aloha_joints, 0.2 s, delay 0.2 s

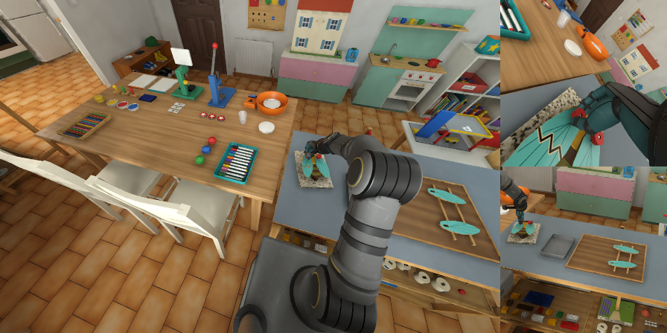R joints -4 36 0 93 38 19 -51, 594 84 60, 0 1 -100, 92 39 0, 14, tips 14 26 104, 17 52 105, 3 52 105. Torso joints 487. Base. Camera 10 183 671, 57 19 -80, 32 -95 0
[-0.064, 0.634, 0.002, 1.624, 0.660, 0.334, -0.897, 0.17, 0.014, 0.026, 0.104, 0.017, 0.052, 0.105, 0.003, 0.052, 0.105, 0.487, 0.000, 0.000, 0.000]

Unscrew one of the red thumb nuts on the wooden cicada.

[-0.062, 0.637, 0.002, 1.621, 0.660, 0.336, -0.899, 0.22, 0.014, 0.023, 0.104, 0.017, 0.054, 0.105, 0.003, 0.055, 0.105, 0.487, 0.000, 0.000, 0.000]
